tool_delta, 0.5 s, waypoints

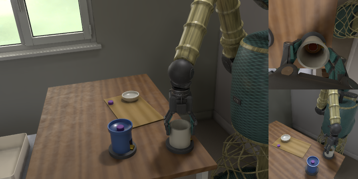R 138 534 803, 0 100 0, 100 0 -8, 79. Camera 1451, -3 41 91, 100 7 0

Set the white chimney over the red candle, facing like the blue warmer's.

R500500500500500500520
